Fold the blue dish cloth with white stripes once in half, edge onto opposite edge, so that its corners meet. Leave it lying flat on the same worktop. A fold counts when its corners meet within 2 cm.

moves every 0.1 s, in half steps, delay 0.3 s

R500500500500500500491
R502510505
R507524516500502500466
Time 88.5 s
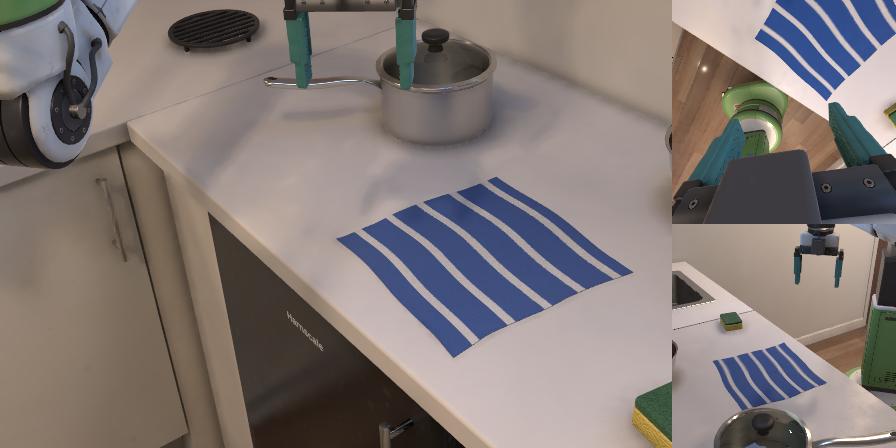C535 R496596451500600500598500482094e448555516

R511550532500504500500
R515578549500506500460
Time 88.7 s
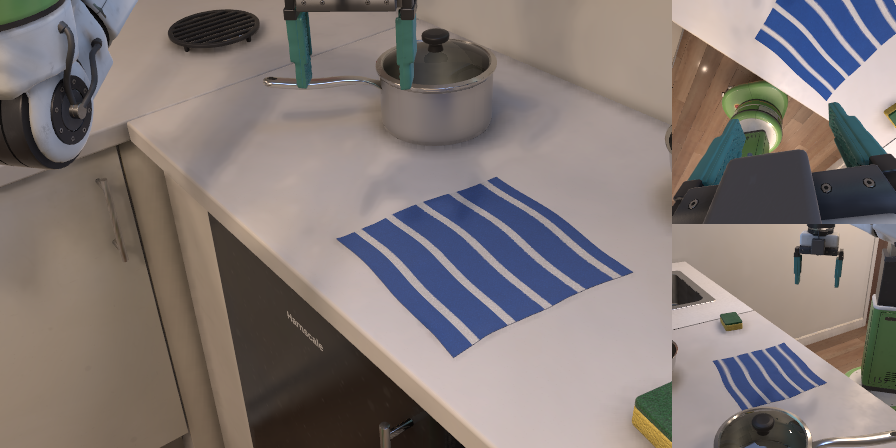C535 R496596451500600500598500482094e448555516

R514602557500508500460
R509616559500508500460
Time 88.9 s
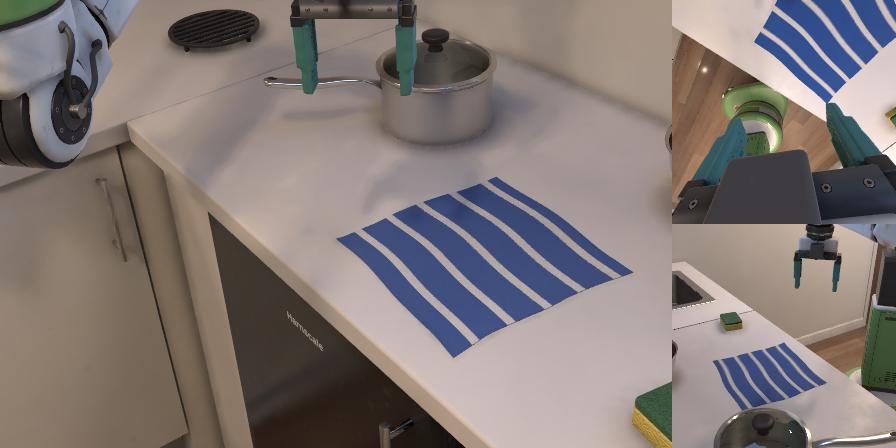C535 R497600453500600500598500481084e448557517

R501620554500508500466e464578527
R493620546e459568523
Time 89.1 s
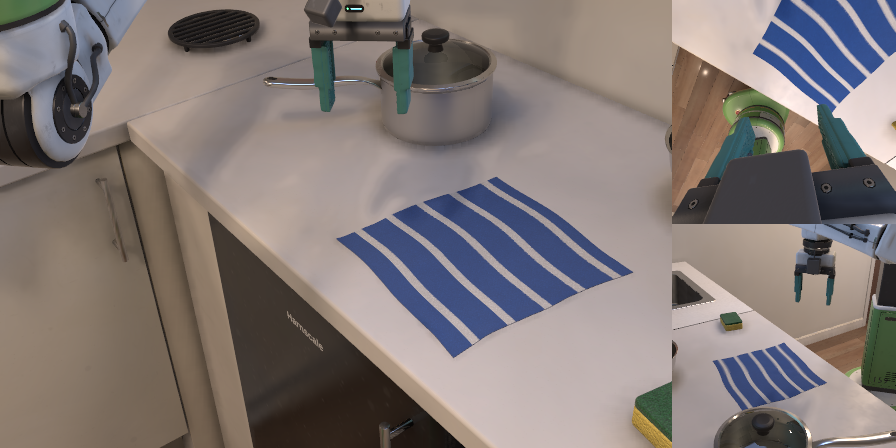C535 R499609459500600500598500478066e446563520

R484616537501504498500
R476612527501504498500
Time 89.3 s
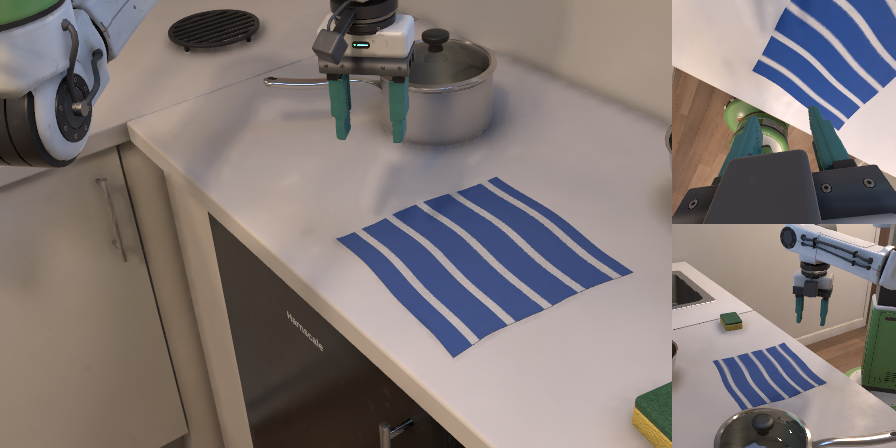C535 R499622465500600500597500476048e443572523

R478592519
R480564512500502500500
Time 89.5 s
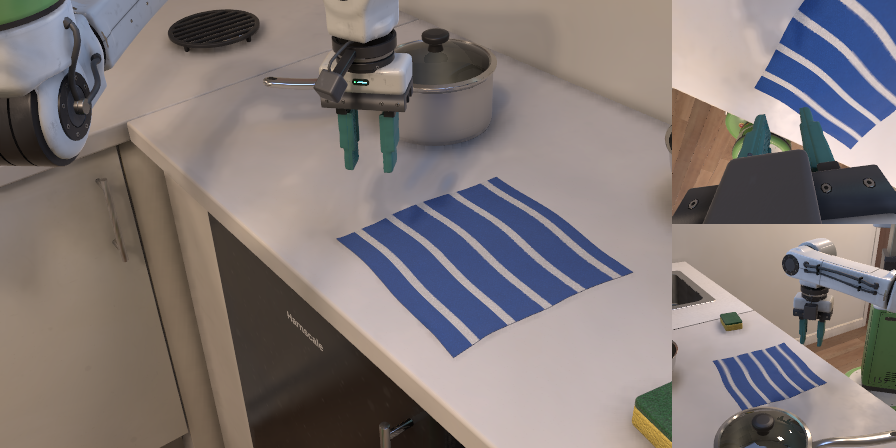C535 R499632469500600500597500474035e439579525

R487534506
hold
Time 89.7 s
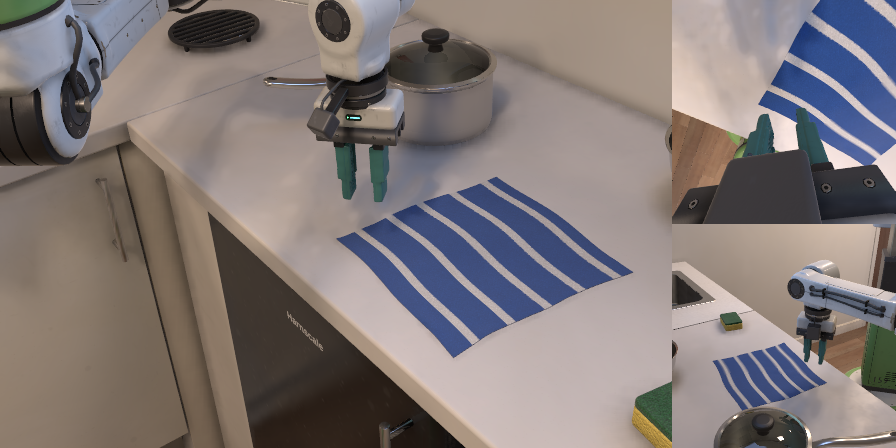C535 R496646472500600500596500473028e435587527

R500502500
hold
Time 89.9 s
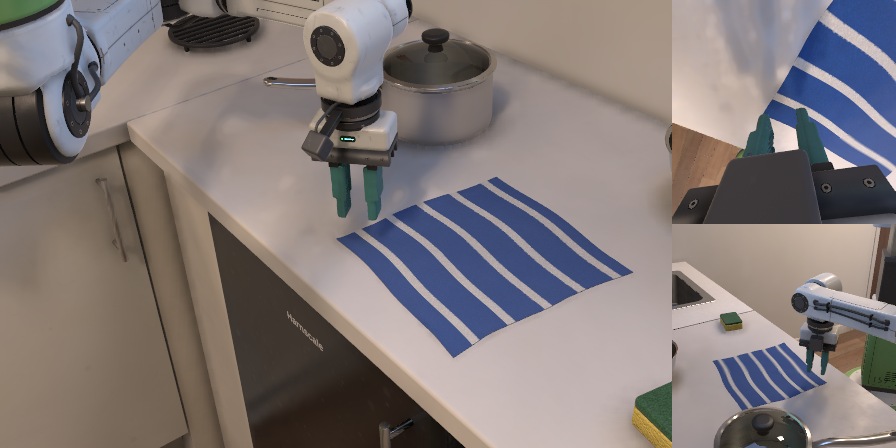C535 R494652473500600500596500472028e432592527

hold
R494510498
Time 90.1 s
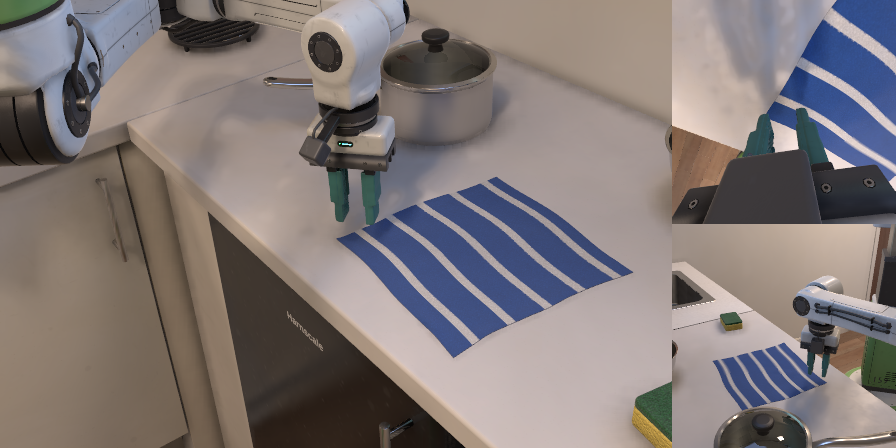C535 R493653473500600500596500472028e431593528

R489524496
R488532493e493512502
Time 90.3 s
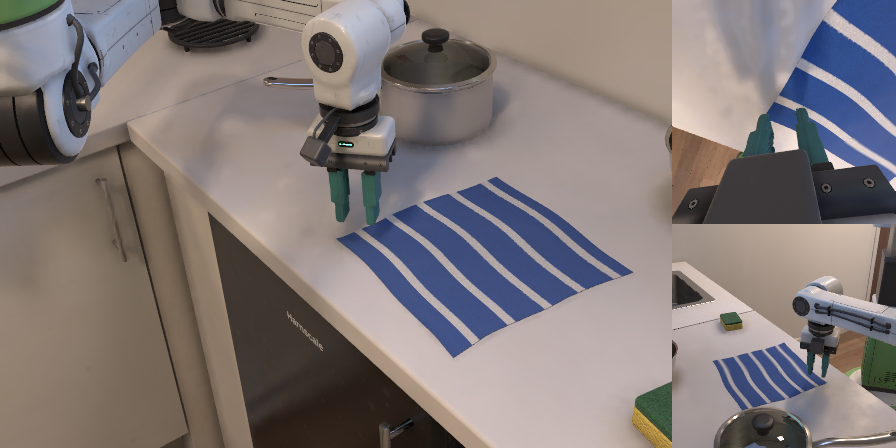C535 R494653473500600500596500472028e431593528

R490532494
R493528497
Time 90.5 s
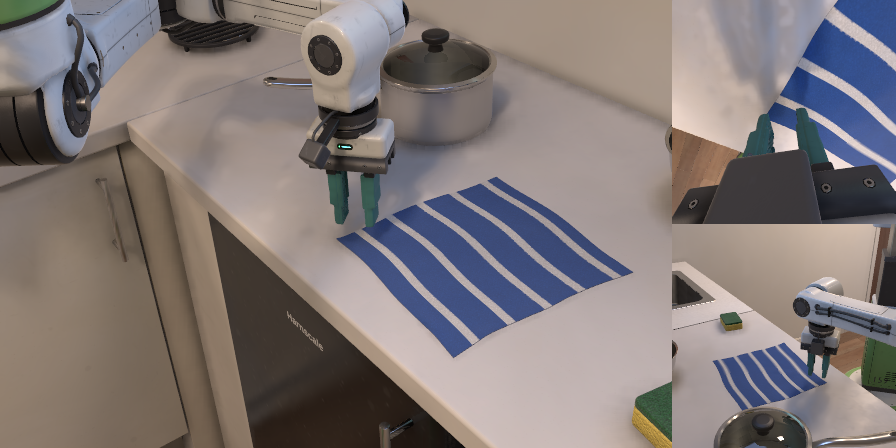C535 R493655473500600500596500472028e431594528

R498522499500500500493
R501512498
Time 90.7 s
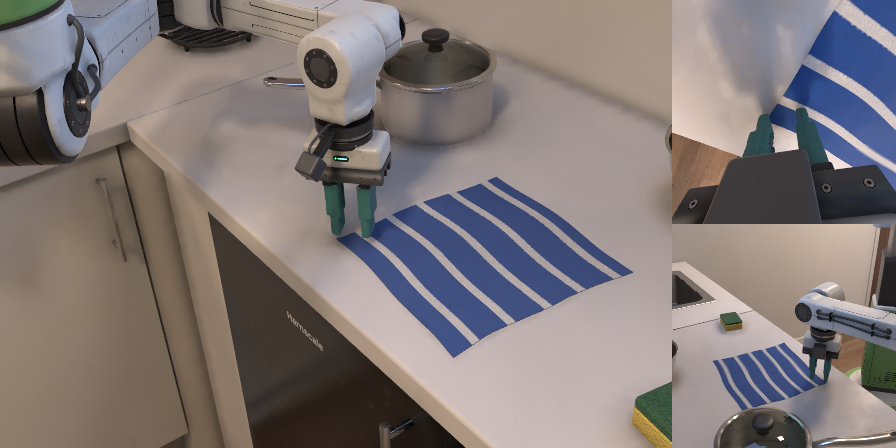C535 R492658472500600500596500472028e430595528

R503508499500500500490
R504508500500500500490
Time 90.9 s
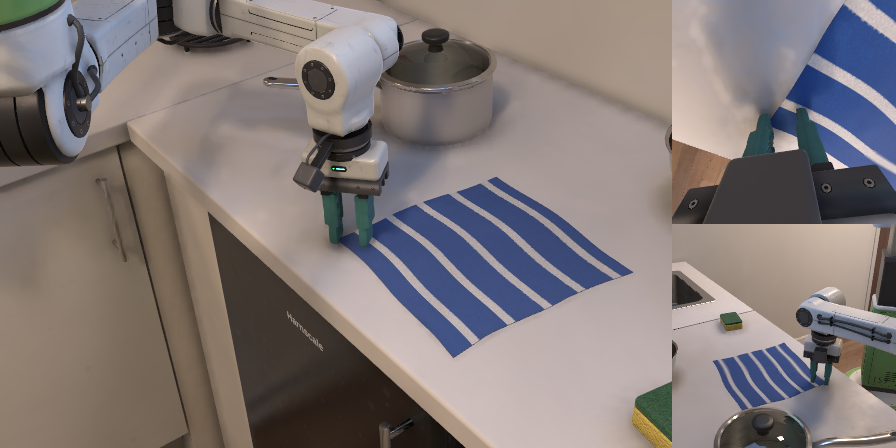C535 R491661472500600500596500472028e430597528

R505508498500500500490
R505508498500500500491
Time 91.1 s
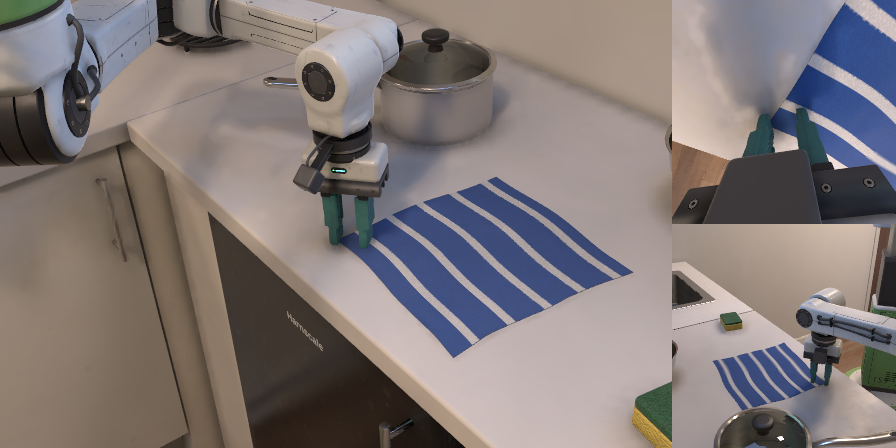C535 R491661472500600500596500472028e430597528

R505508498500500500492
R504508500
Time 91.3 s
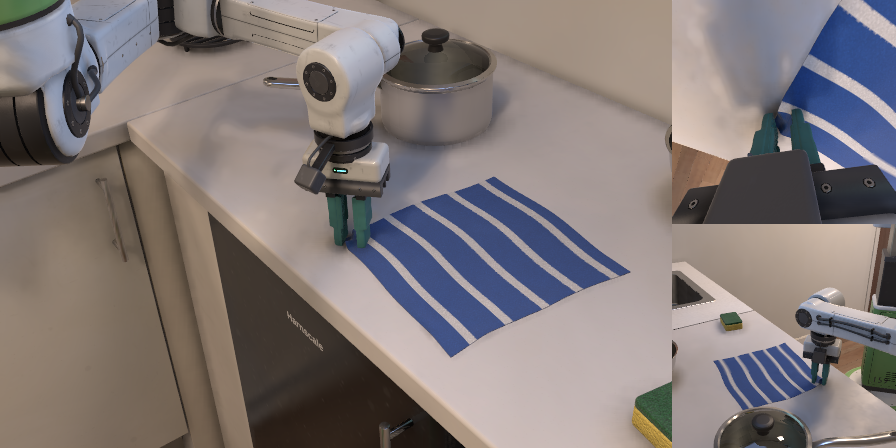C535 R492661472500600500596500472016e430597527

R504508500500500500495
R507508498
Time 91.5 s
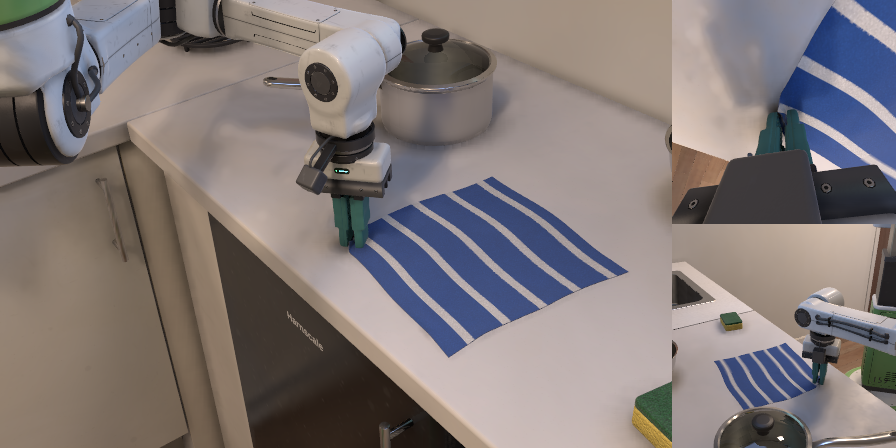C535 R492661472500600500596500472007e431597527

hold
R504508500
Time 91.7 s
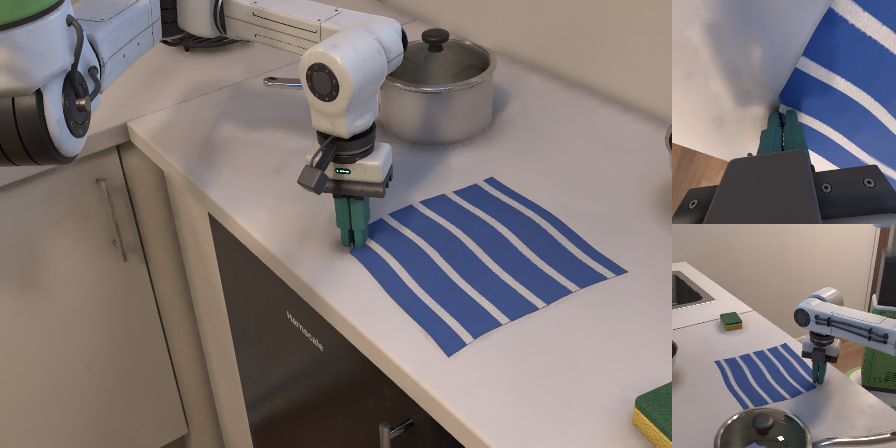C535 R492661472500600500596500472003e431597527

R504506500
R510494497
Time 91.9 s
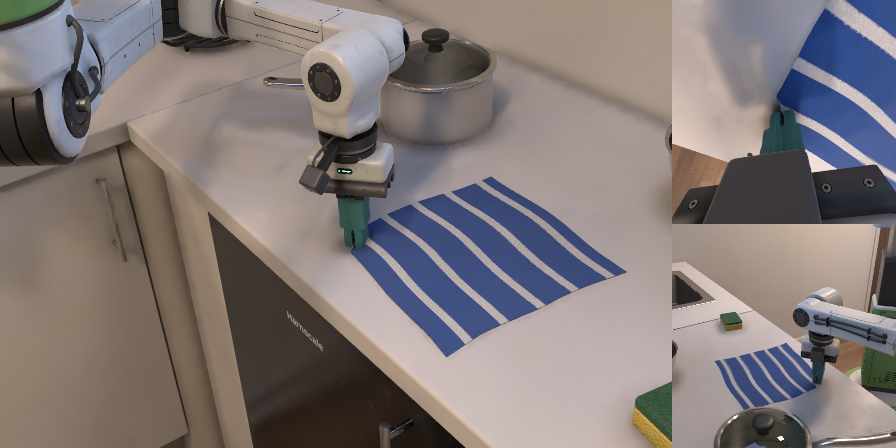C535 R493661472500600500596500472002e432597527

R517480496
R528462494
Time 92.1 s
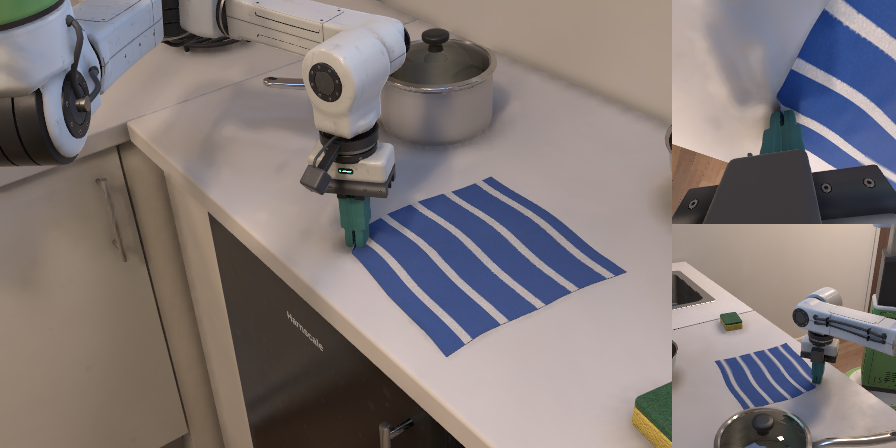C535 R493661472500600500596500472002e432597527

R536452495
R536456495
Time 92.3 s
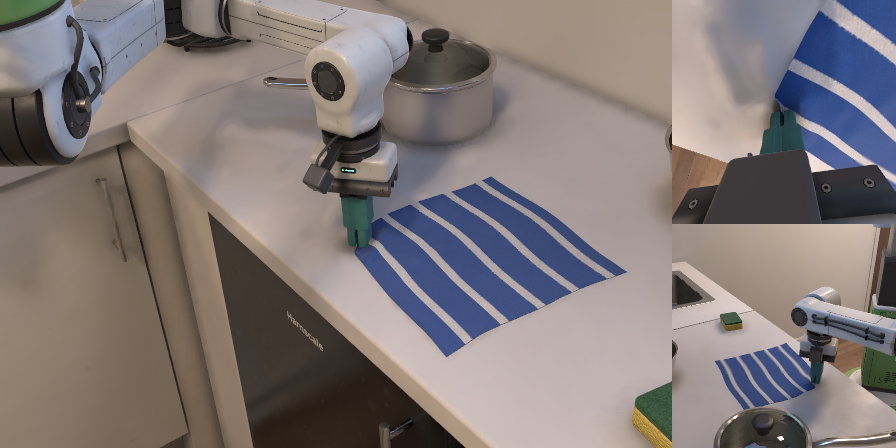C535 R494660471500600500596500472002e433597527

R529468498e529474492
R516482498
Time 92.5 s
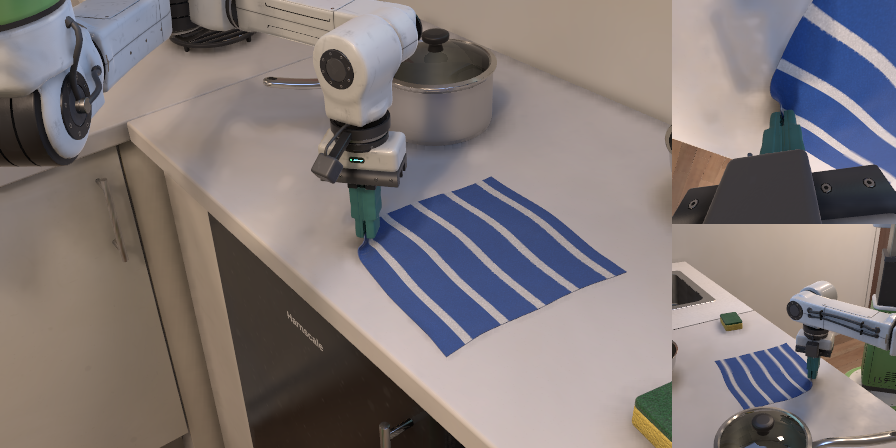C535 R497656471500600500596500472002e435596527

hold
hold
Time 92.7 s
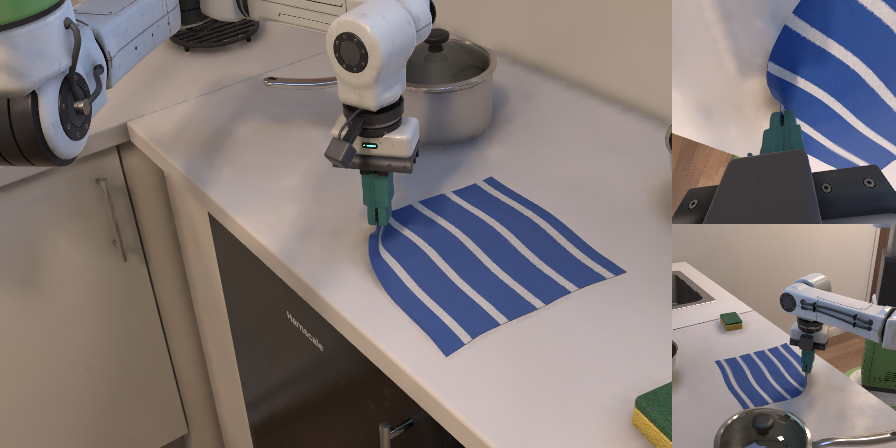C535 R501652470500600500596500472002e439593526

hold
R518498498500504500500
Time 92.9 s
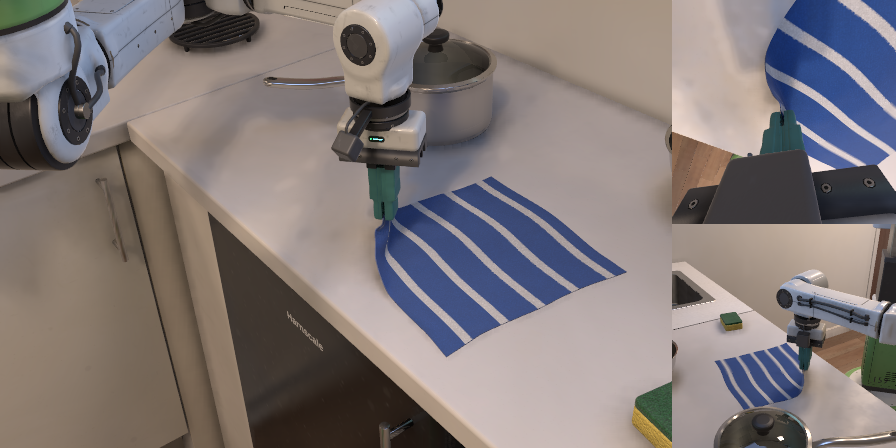C535 R502650470500600500596500472002e441591525

R540494496500508500500
R569488493500514500500
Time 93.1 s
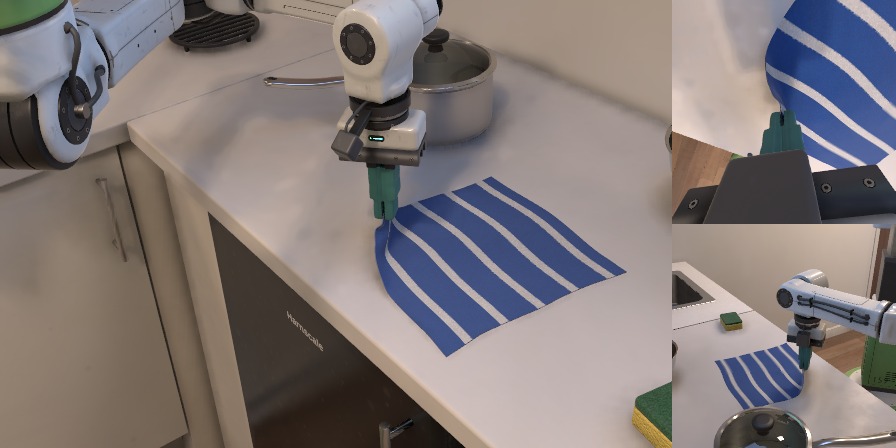C535 R502650470500600500596500472002e441591525

R591482486500520500500
R598480474502524501500e587486463
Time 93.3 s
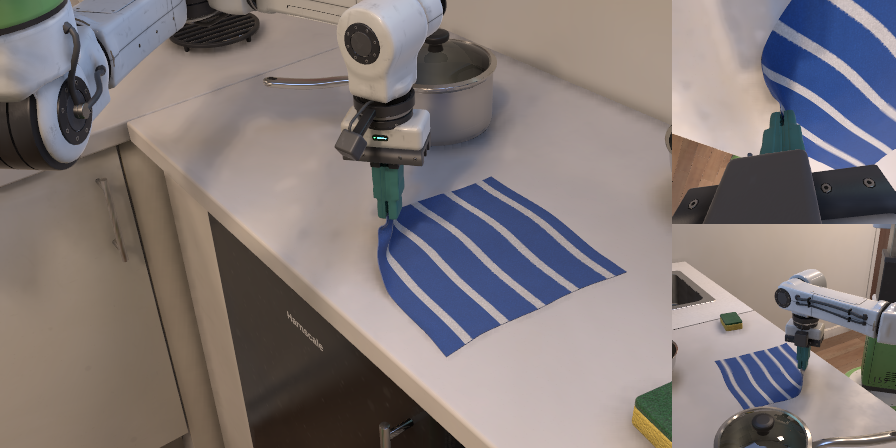C535 R505650470500600500595500470002e442591525

R589480464503526499500e586480456
R572484459501532498500e572488459
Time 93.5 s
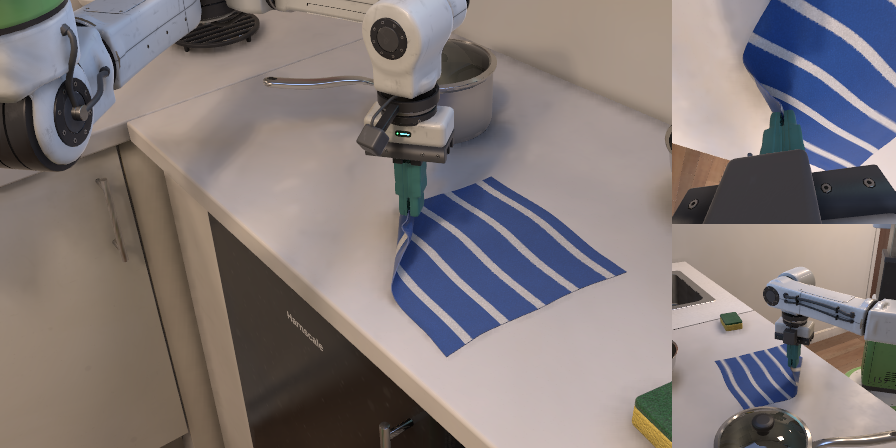C535 R513648469500600499594500465002e447591523

R558488456498536499500e560494461
R549488451500538500500
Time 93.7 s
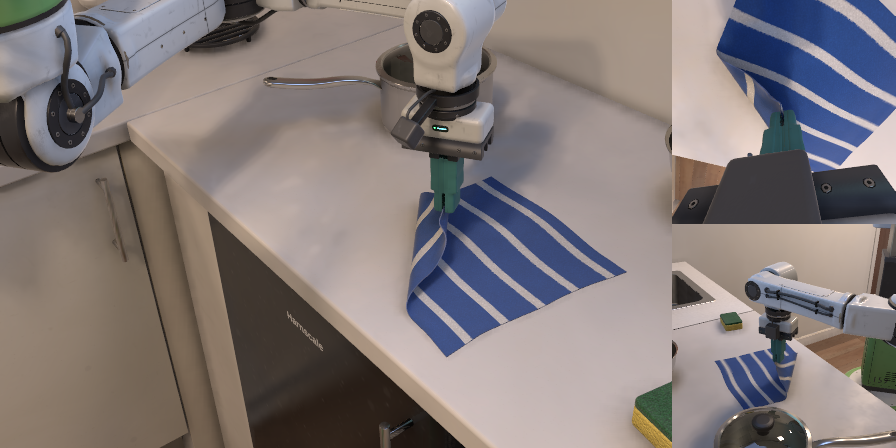C535 R523646466499600500590501457002e457590519

R544488446501538498500
R541488443501538498500
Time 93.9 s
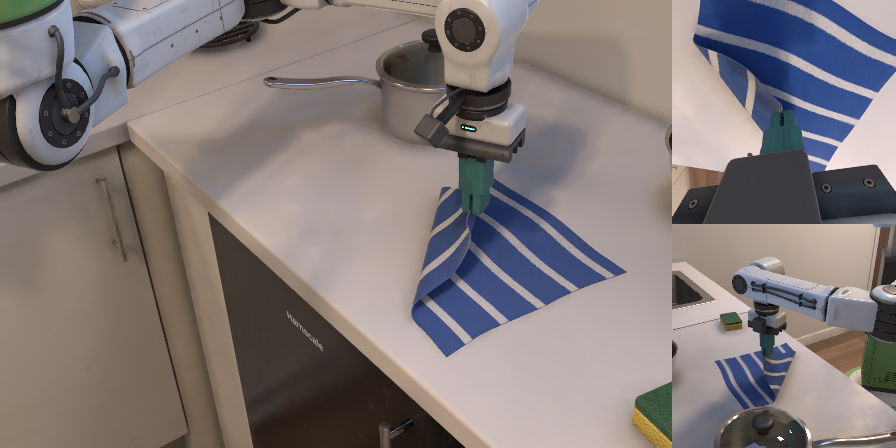C535 R530645462500600500584500446002e465588515

R538488442500538500500
R530492441500538500500
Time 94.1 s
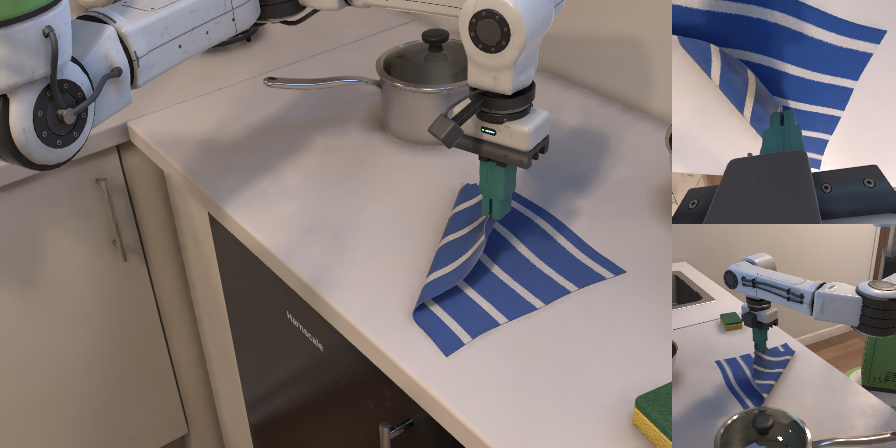C535 R534644458499600500578500438002e471587511

R519494445500538500500
R506498451500538500500e522494476
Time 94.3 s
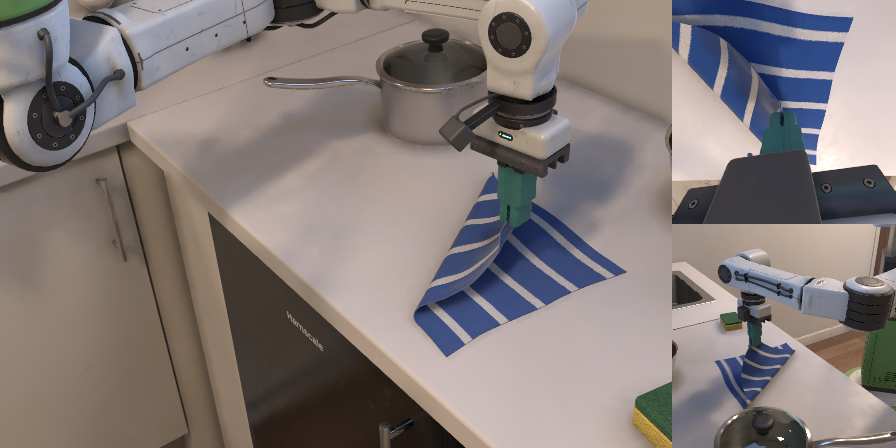C535 R539642450500600500566500425002e476587506

R493500457498538499500
R480506462498538499500
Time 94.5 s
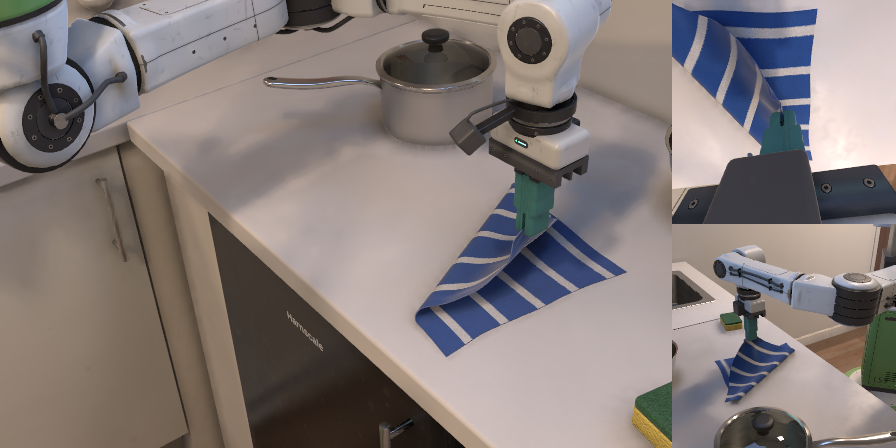C535 R542642444500600500555500417002e481587502

R469510464500538500500
R458512469500538500500
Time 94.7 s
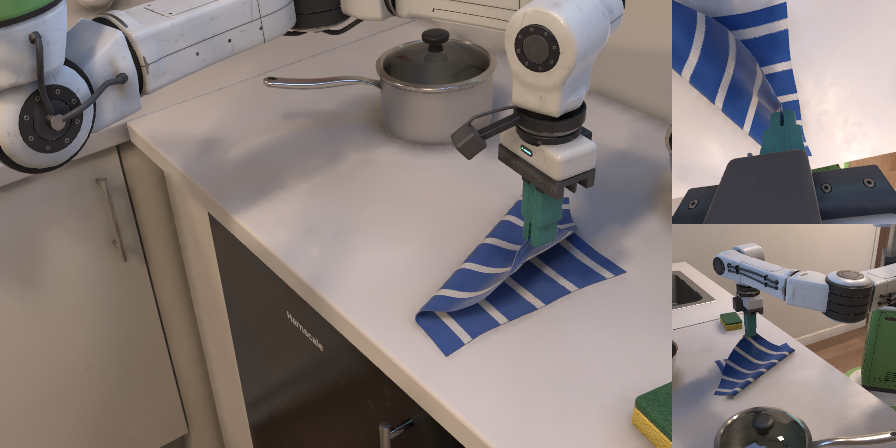C535 R543642441500600500546500411002e484586498

R451514472500538500500
R447516475500538500500e494506510
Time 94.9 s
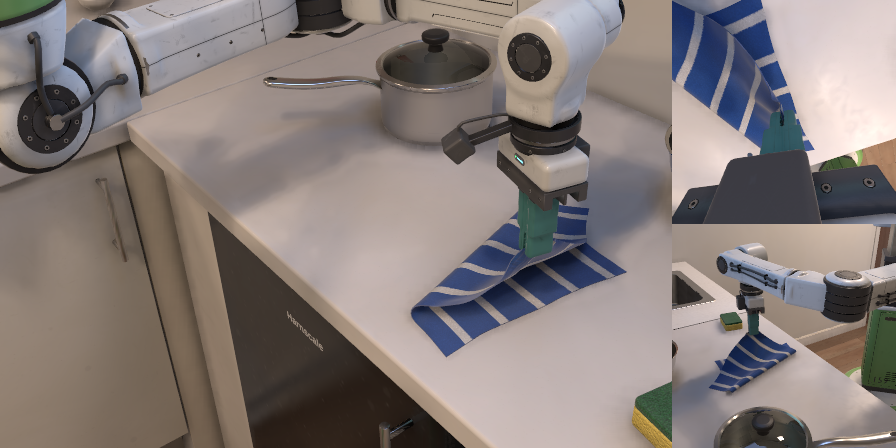C535 R540642436500600500530500405002e485587497

R446518475500538500500e495506507
R442524473500538500500e496510505
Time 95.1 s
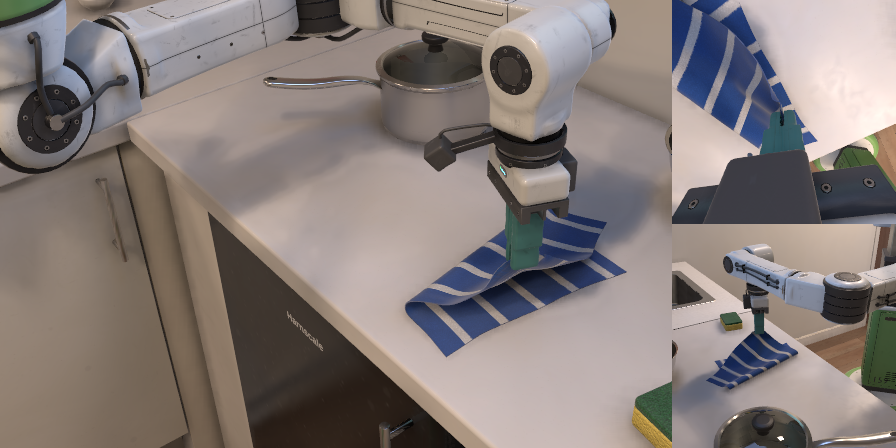C535 R536644432500600500517500401002e485588497

R440532472499536502500
R449538476499530502500
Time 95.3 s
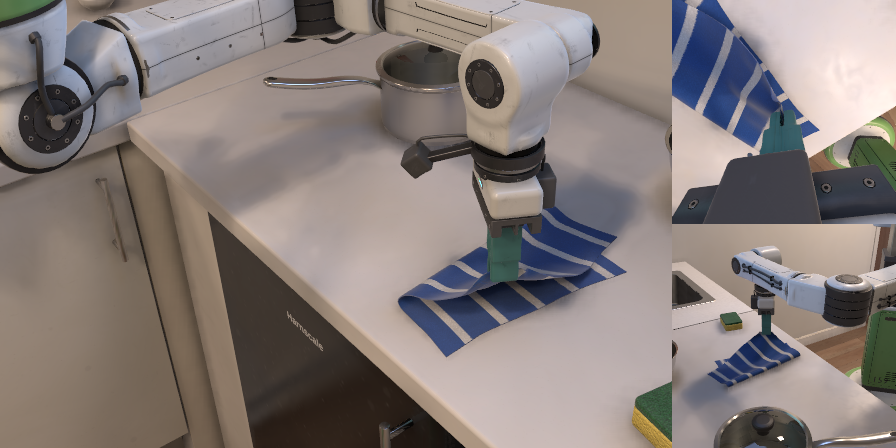C535 R531645430500600500506500400002e485588498

R464544482500524500500
R481544488500518500500
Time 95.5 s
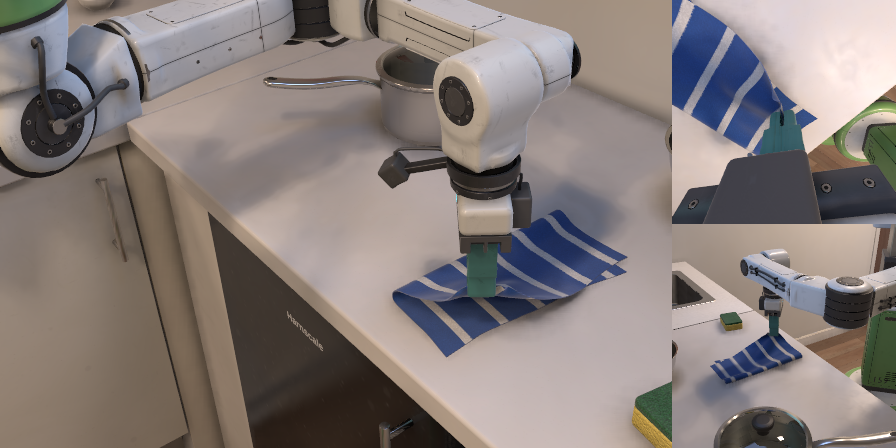C535 R524649427501600500489500401002e484589499

R492538493500512500500
R497524497
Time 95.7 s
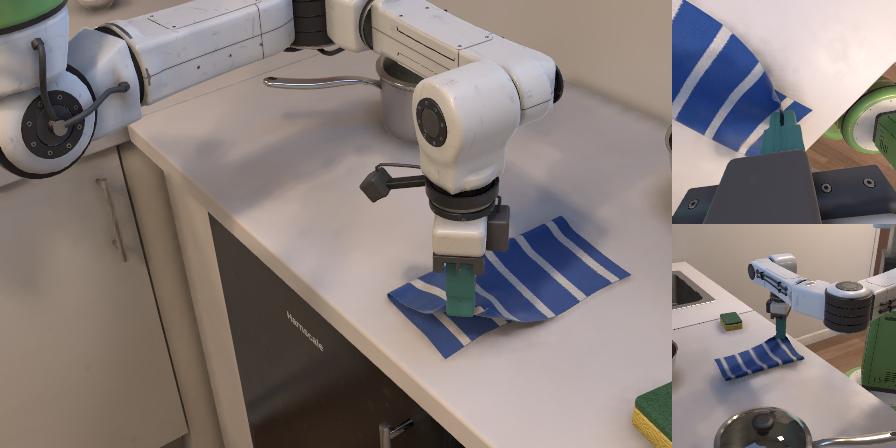C535 R520651425500600500481500402002e484592499

hold
hold
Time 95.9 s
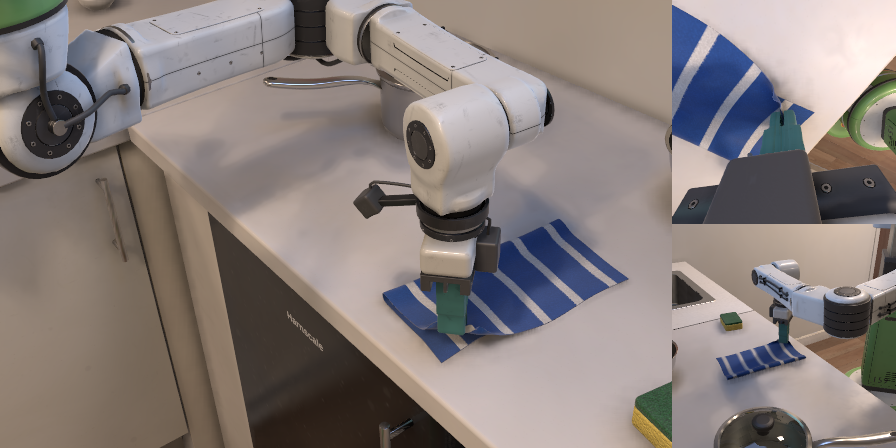C535 R517657423500600500473500404002e484595499

hold
R500500500500500500524
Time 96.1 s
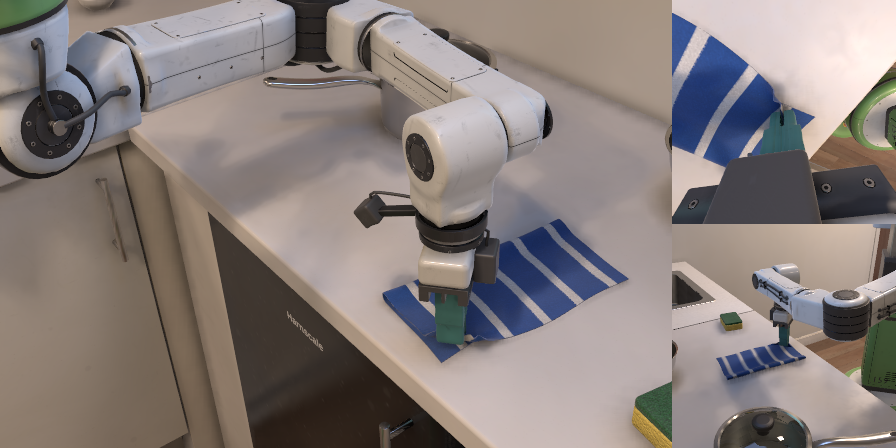C535 R517659423500600500472500404002e484597499

hold
hold
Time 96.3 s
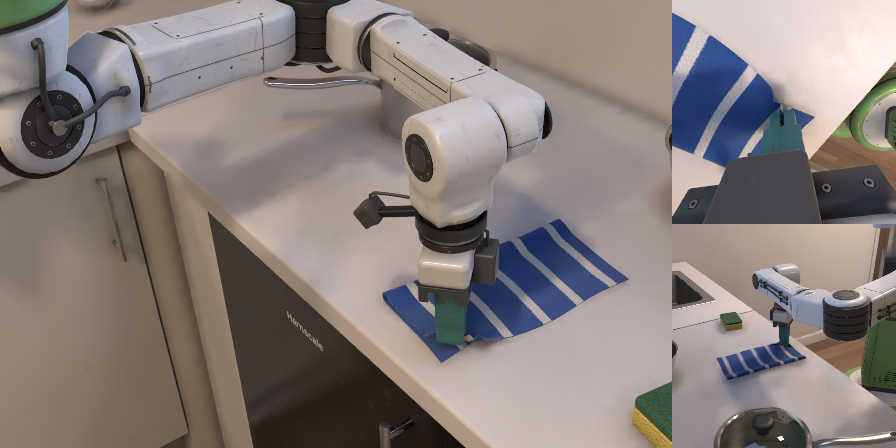C535 R517659423500600500472500404002e484597499

hold
hold
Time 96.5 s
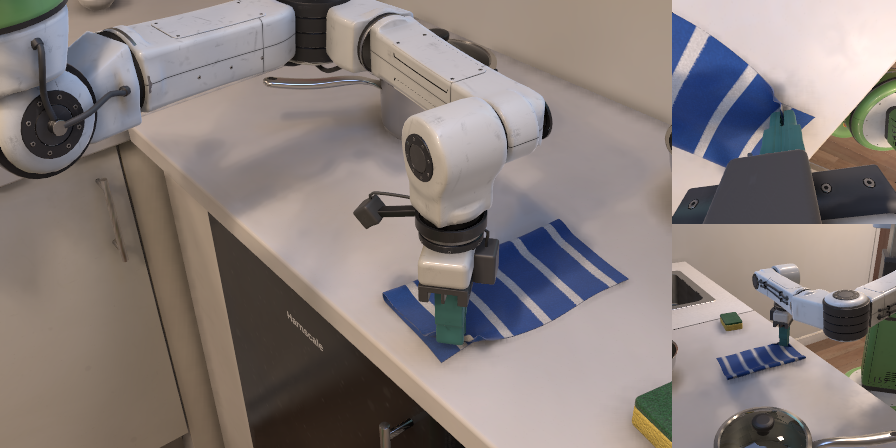C535 R517659423500600500472500404002e484597499

hold
hold
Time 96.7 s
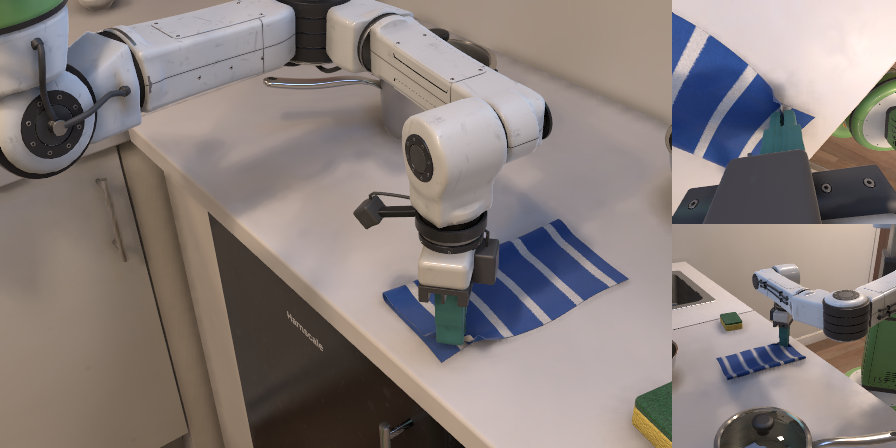C535 R517660423500600500472500404006e484597499

hold
R498498495
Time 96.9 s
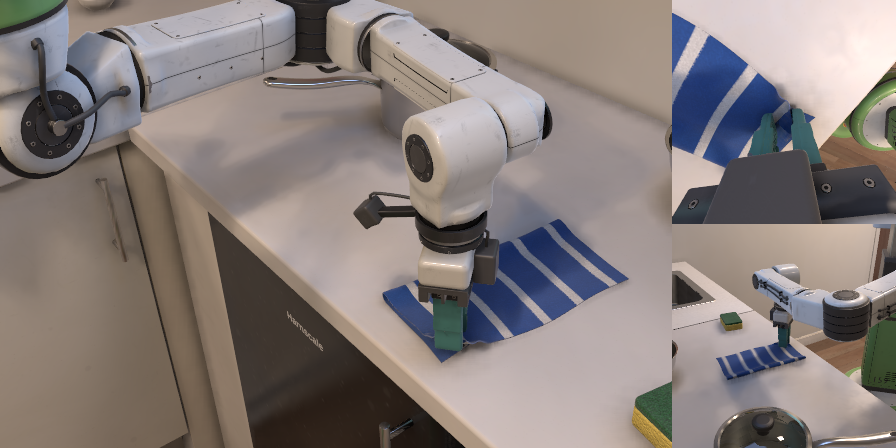C535 R517660423500600500472500404024e484597499

R496496483
R493496474e515492482
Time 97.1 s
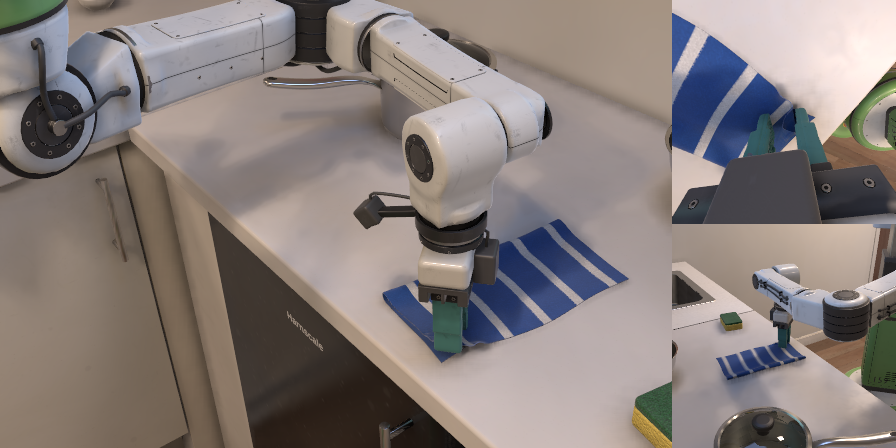C535 R517660423500600500472500404026e484597499

R490496466
R490500466
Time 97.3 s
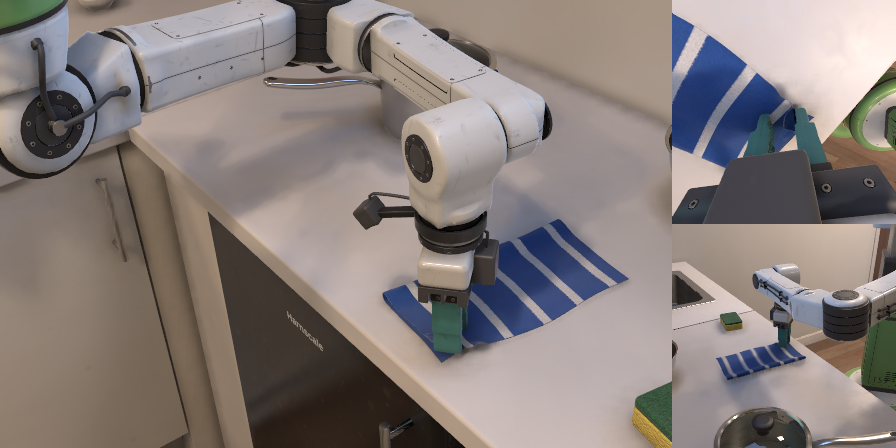C535 R517659422500600500472500404026e484597498

R490506470
R493510478
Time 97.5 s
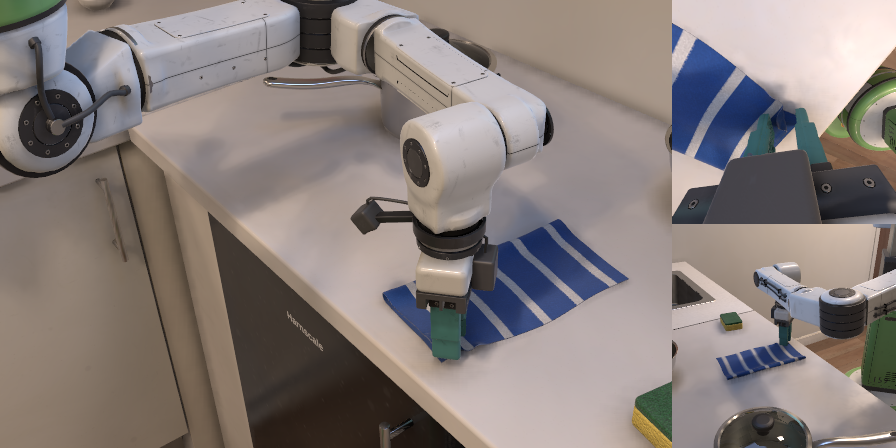C535 R516659419500600500472500404026e486596497

R497514486
R498512493
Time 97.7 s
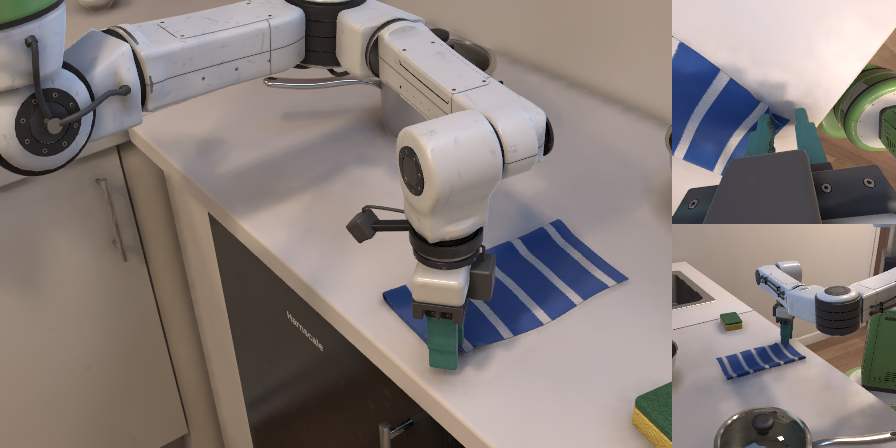C535 R515659416500600500472500404026e488596494

hold
R498496499500500500505
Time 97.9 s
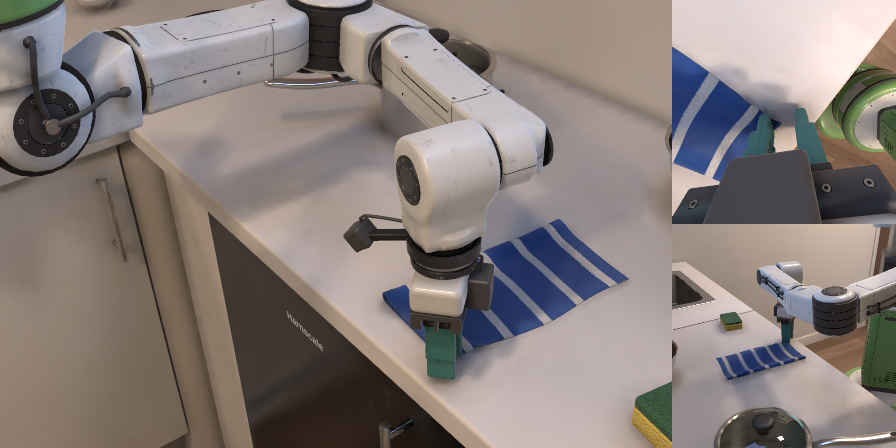C535 R514660414500600500472500404026e489597492

R498478499
R495448496497500501530
